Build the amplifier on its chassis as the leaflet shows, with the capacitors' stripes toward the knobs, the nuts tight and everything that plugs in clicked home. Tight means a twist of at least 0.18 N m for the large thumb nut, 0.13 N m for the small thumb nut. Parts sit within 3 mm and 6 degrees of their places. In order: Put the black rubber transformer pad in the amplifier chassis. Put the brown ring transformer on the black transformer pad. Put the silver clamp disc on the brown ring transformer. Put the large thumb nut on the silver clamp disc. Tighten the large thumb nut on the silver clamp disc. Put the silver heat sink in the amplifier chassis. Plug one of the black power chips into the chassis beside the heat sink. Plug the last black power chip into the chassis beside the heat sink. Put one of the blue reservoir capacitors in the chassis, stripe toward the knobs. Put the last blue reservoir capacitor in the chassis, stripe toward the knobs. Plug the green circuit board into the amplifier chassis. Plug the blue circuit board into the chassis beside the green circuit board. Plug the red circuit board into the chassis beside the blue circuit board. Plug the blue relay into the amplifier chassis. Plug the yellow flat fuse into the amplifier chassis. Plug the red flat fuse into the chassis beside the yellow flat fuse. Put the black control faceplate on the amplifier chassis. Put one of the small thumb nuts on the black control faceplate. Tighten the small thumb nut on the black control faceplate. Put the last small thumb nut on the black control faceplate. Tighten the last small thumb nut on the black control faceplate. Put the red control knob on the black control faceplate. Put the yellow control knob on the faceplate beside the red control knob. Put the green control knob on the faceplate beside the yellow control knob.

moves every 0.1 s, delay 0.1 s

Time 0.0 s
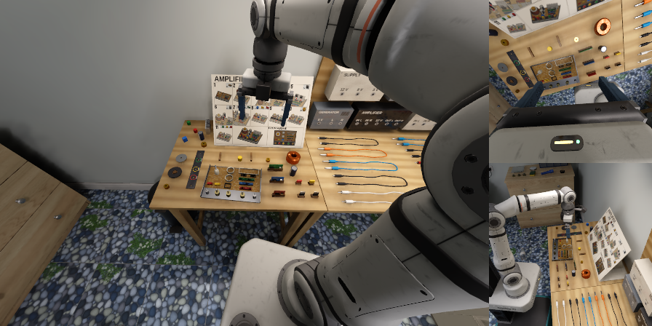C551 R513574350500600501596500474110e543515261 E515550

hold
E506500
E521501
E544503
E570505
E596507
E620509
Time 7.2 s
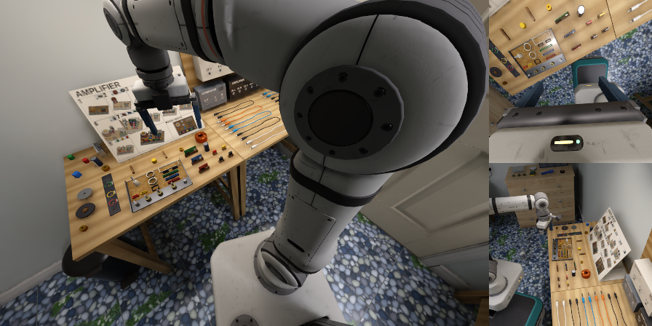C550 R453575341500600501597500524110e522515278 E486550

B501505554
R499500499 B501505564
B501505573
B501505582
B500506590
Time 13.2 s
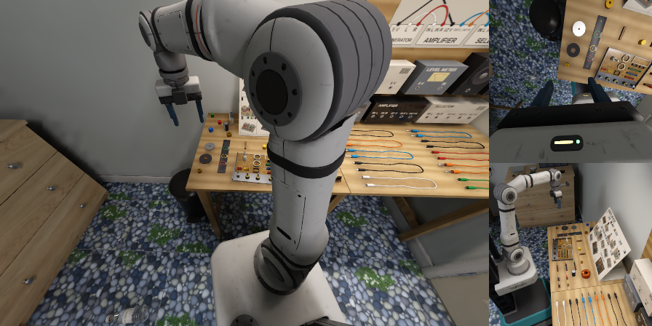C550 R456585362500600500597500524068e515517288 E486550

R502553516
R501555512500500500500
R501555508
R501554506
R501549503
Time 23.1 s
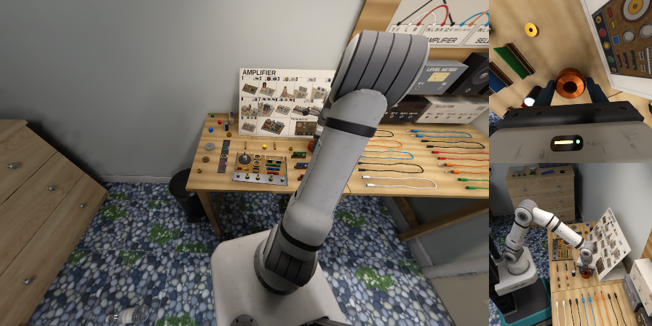C550 R583636387500600500545500590062e549527315 E486550

hold
R500500500500500500485
hold
hold
hold
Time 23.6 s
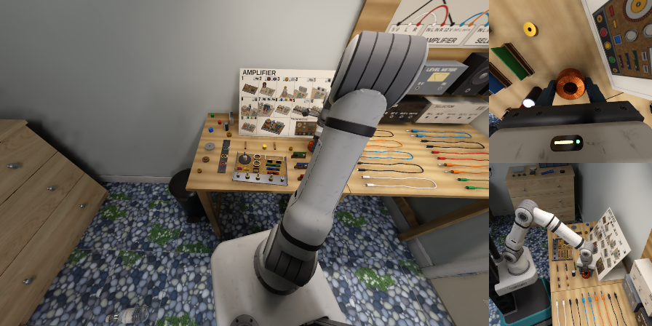C550 R583637387500600500544500590057e549527316 E486550

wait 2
R500492500
R499483499
R492470498501502500500
R482462496500505500500
R468464493500506500500
R456472490500506500500
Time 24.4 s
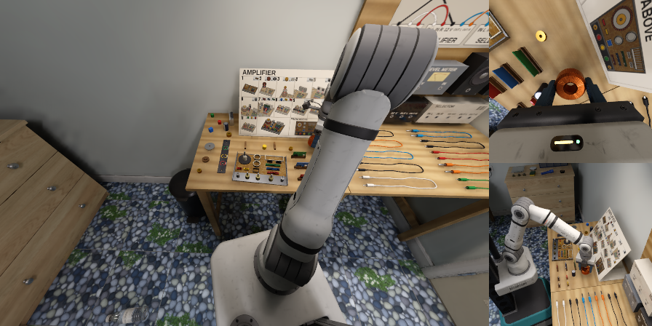C550 R579626386500600500548500588057e545524310 E486550

R448481487500506500500
R445487487500506500500
R445493487500506500500
R445496487500506501500
R444498487500506501500
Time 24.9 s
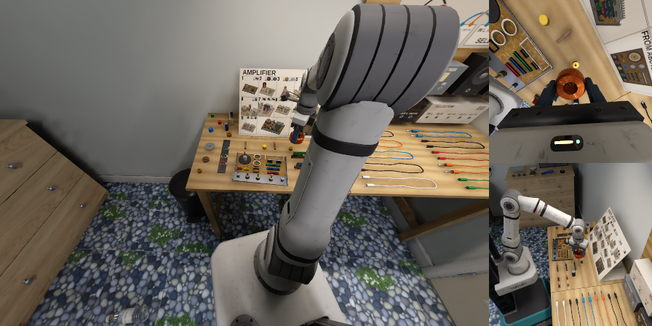C550 R550617379501600501558499581057e532517295 E486550

R444498487500506501500
R444499487500506501500
R444499487499506501500
R444499488499507500500
R446500488500506500500
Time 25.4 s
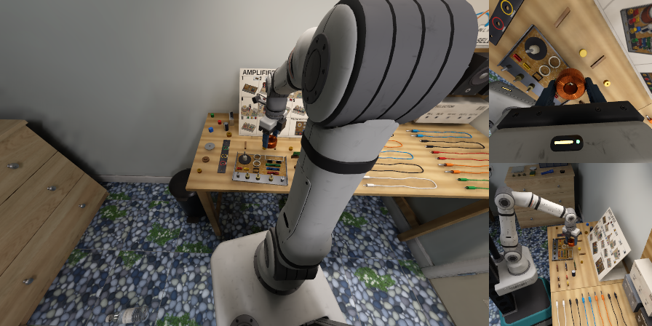C550 R523616373500600500566499575057e527516289 E486550

R453501489500505501500
R462503492500504501500
R477506496500503501500
R489508498
R497505499
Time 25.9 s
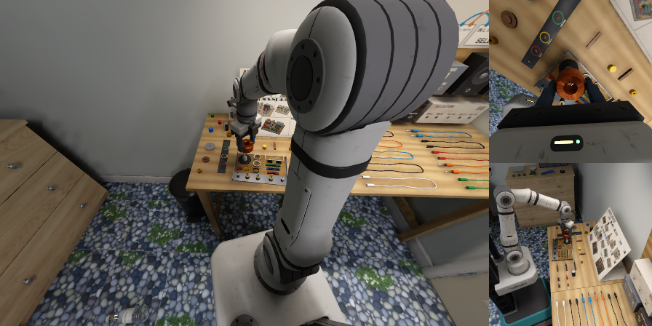C550 R502618368500600500572499569057e524516288 E486550

hold
R500499500
hold
hold
R500501500
R500505500
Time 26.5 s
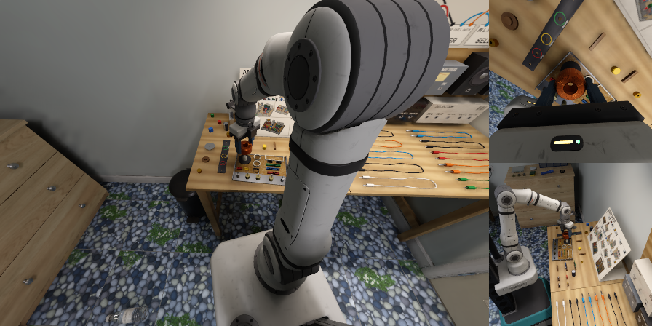C550 R501620368500600500572500569057e523516289 E486550

R500511500
R500515500
R500518500
R500519500500501499500
R500516500
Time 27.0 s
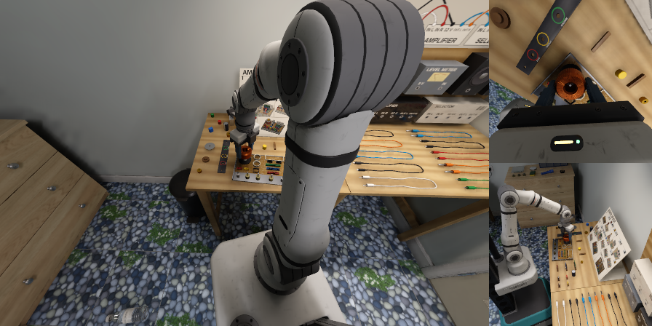C550 R501628368500600500572500569057e522517292 E486550

R500512500500500500500
R501508499
R501504499
R500501500
hold
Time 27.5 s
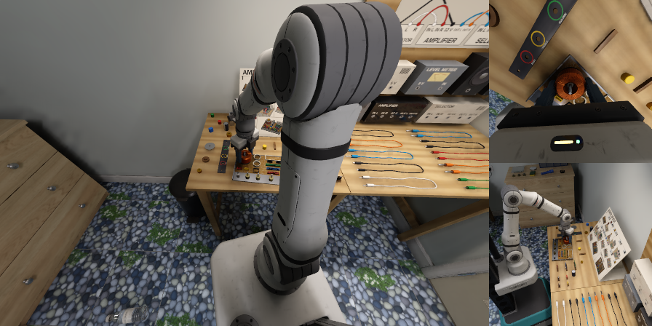C550 R501633368500600500573500569057e521518296 E486550

hold
R500500500500500500514
R500500500500500500510
hold
hold
hold
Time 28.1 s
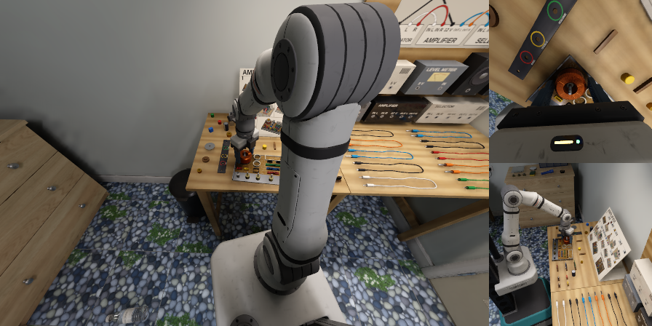C550 R501633368500600500573500569067e521518296 E486550

hold
R500492500
R499485500
R496481502
R489482505
R475487513
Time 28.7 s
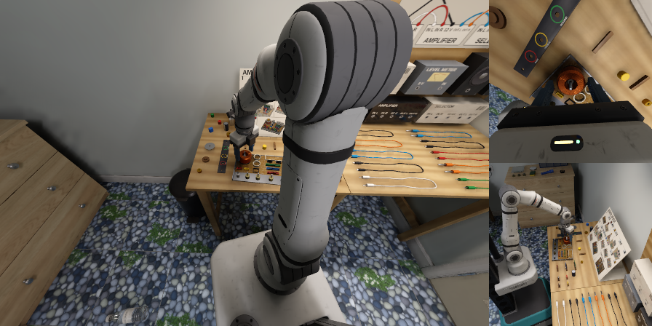C550 R500628369500600500573500569067e522517294 E486550

R461493520500500500493
R452498525
R450499525
R449502525500500500504
R450505525
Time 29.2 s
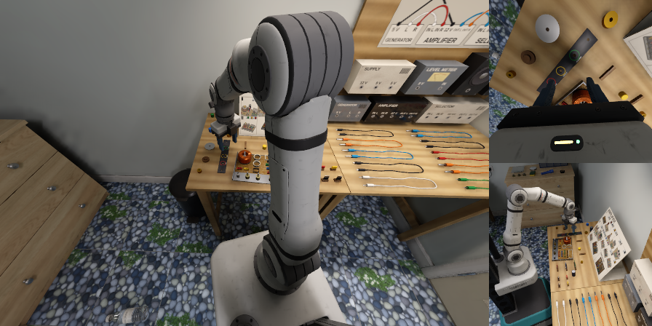C550 R477625380501600500573499569060e511523307 E486550

R456510523500500501500
R465514518
R479516511
R490514505
hold
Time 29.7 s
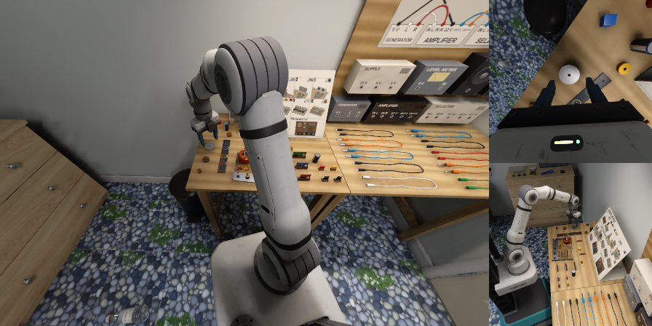C550 R460630389501600500573500569060e502529317 E486550

R500502500
hold
hold
R500503500
R500506500
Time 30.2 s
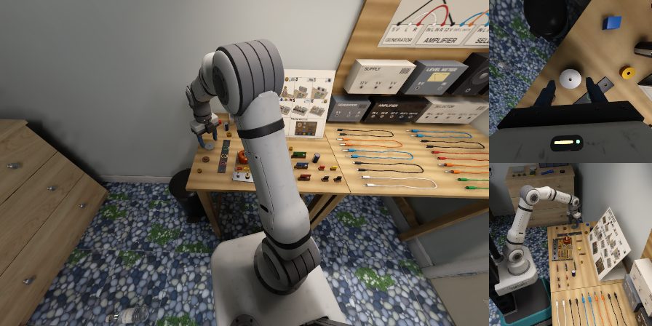C550 R459632389500600500573500569060e501530318 E486550

R500510500
R500511500500500500492
R500509499
R500506499
R500503500
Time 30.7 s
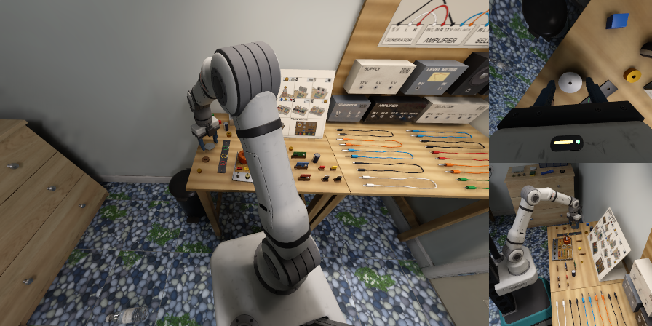C550 R459637389500600500573500569060e500531319 E486550

hold
hold
R501499500500500500485
hold
R500500500
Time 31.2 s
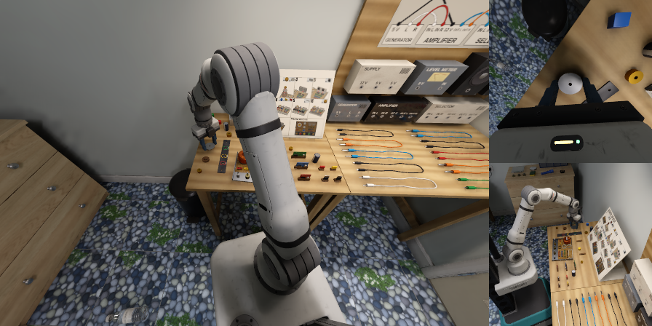C550 R459638389500600500573500569046e500531319 E486550

hold
hold
hold
R500492499
R501484499
R507473496500501500500
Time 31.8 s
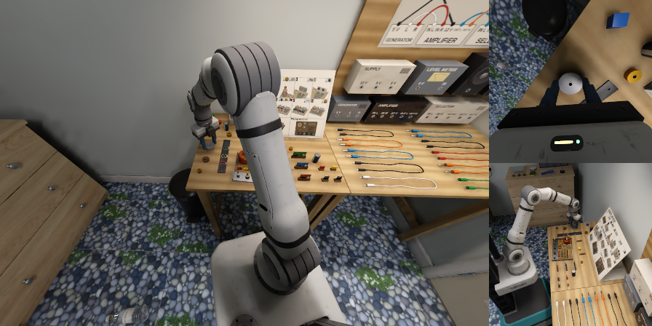C550 R459636389500600500573500569046e500531319 E486550

R515467492500503500500
R529468485500504500500
R540475480500505500500
R547484477499505500500
R549490475499505499500
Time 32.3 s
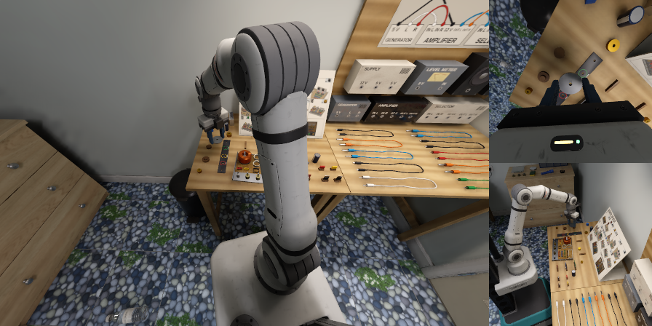C550 R472621382499600500577500564046e509523308 E486550

R550495474499506499500
R549498475500505499500
R542501479500504499500
R533504483499504499500
R520507490
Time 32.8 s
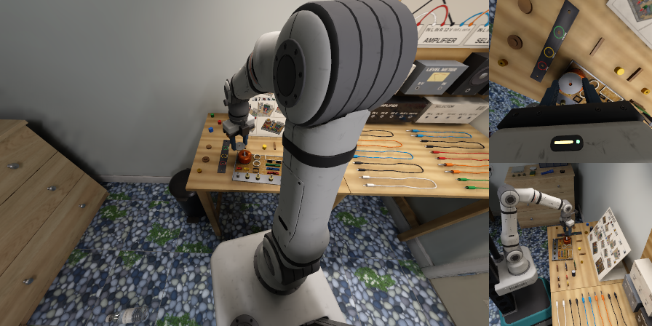C550 R497620370500600500582500557046e521517293 E486550

R509509496
R502506499
hold
hold
hold
R500502500
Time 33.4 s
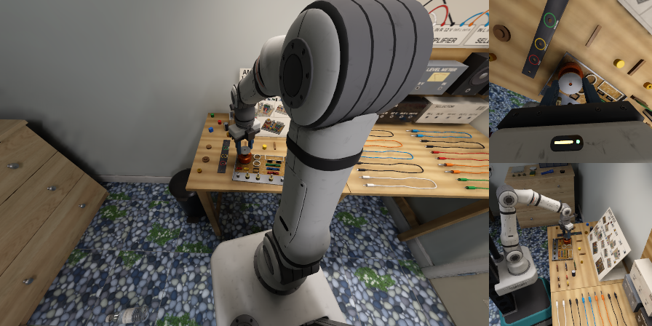C550 R500623368501600499583500555046e523517291 E486550

R500504500
R500507501
R500509500
R500509500
R500508500501501500500
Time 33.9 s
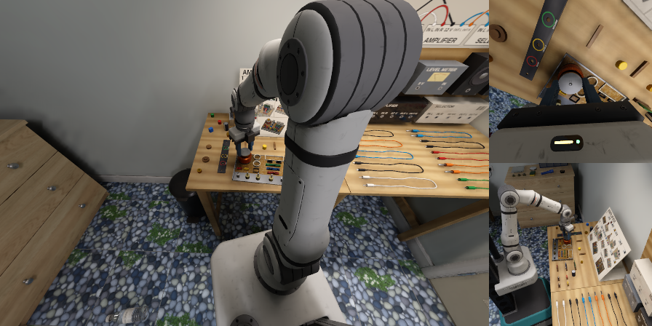C550 R500626368501600499583500555046e522517293 E486550

R500506500
R500504499500500500500
R500501500
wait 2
R500500500500500500514
R500500500500500500511
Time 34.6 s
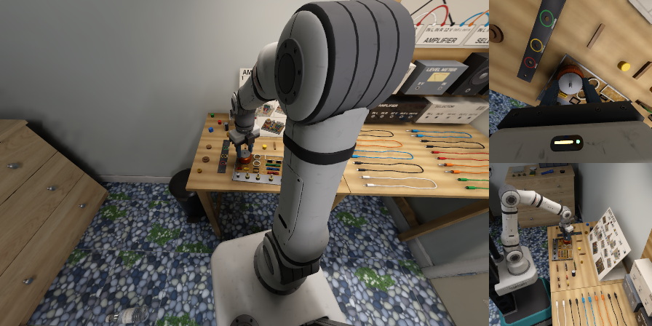C550 R500628368501600500583500555046e522517294 E486550

hold
hold
hold
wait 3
R500493500
R500486501500501500500
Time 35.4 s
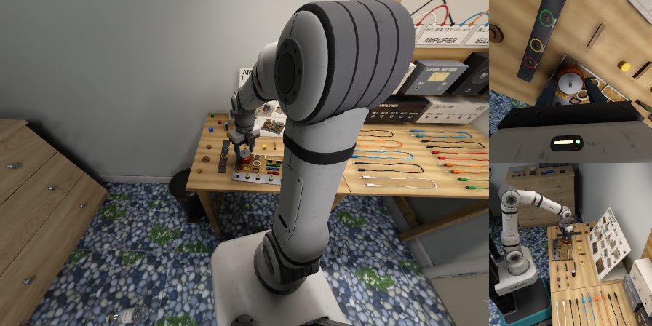C550 R500628368501600499583500555057e522517294 E486550

R497483507500504500500
R493485516500508500481
R485490531500514500500
R480495544500519500500
R477500551500521500500
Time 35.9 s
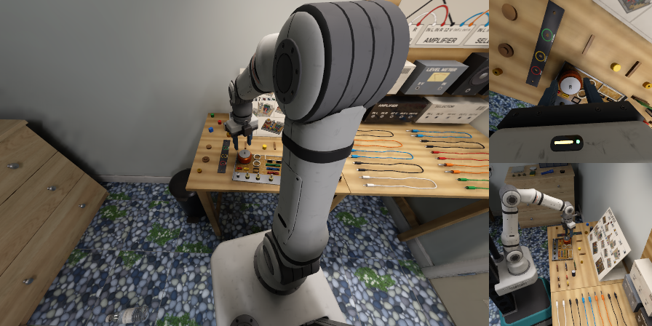C550 R496621378500600500591500541041e519519301 E486550

R476502552501521500500
R475504552501522500500
R476509551501522500500
R481517542501520500500
R486522531501516501500
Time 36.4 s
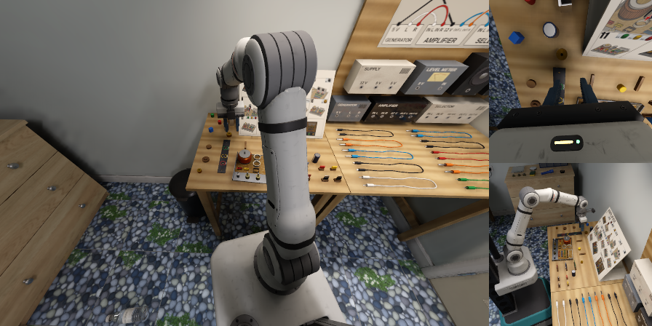C550 R485623402501600500600499507038e512529320 E486550

R492520518501511501500
R497516507500506500500
R499508501
hold
R500500500501500500500
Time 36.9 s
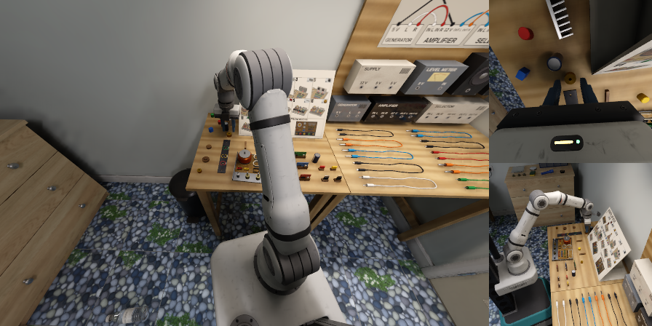C550 R481632411500600500599499489038e508536330 E486550

hold
hold
R500503499
R500508499
R500513499
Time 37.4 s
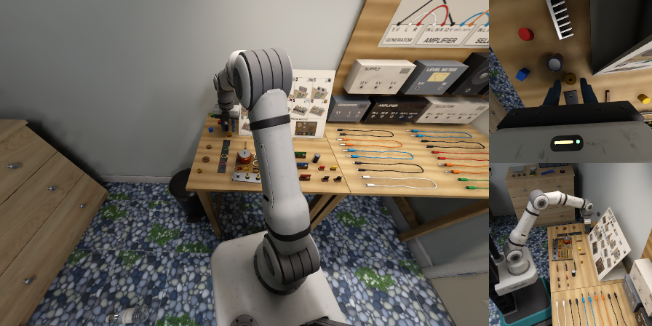C550 R481632411500600500599500489038e508536330 E486550

R500515500500500501492
R500512500
R501508500
R500504500
R500501500
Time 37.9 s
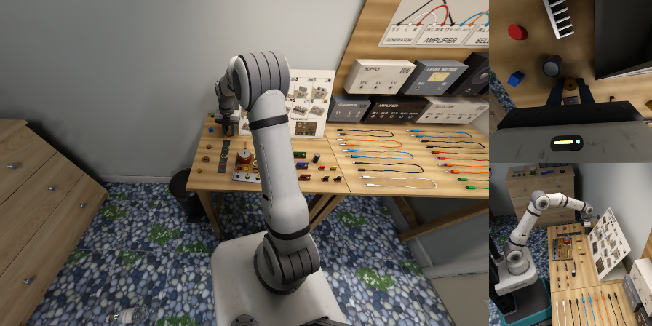C550 R481639411500600500599500489030e508537332 E486550

hold
R500499500500500500485
hold
hold
hold
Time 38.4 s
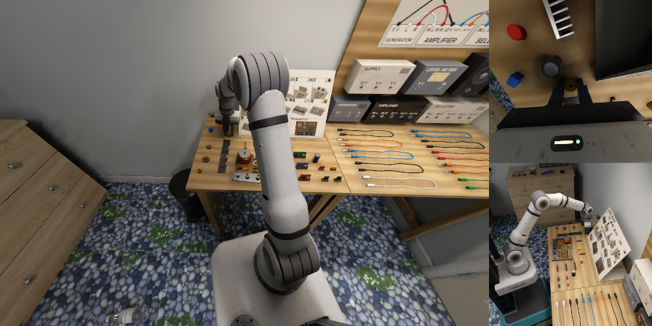C550 R481639411500600500599500489024e507537332 E486550

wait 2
R500492499
R501483498
R504471493500497500500
R508465484500493500500
R514466470500491500500
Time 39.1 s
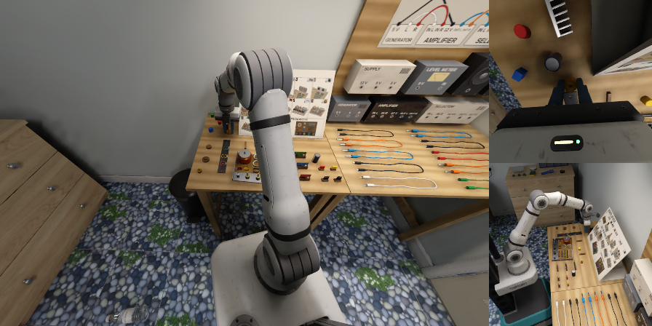C550 R482631409500600500600500492024e510533326 E486550

R519473459500490500500
R522482452500490499500
R523488449499490499500
R524493449499490500500
R524497450499490500500
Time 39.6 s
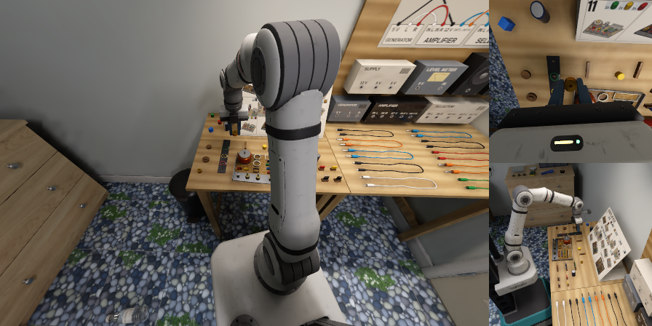C550 R491620389500600501600500508024e517522307 E486550

R520501456500491500500
R516504465500493500500
R510507479499495500500
R504508491
R501506498
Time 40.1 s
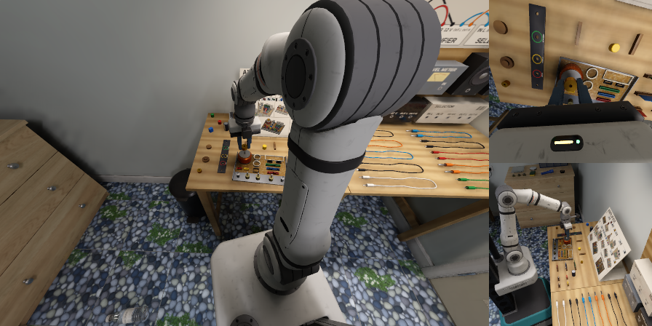C550 R500621369499600501597500522024e523516290 E486550

hold
hold
hold
R500502500
R500504500
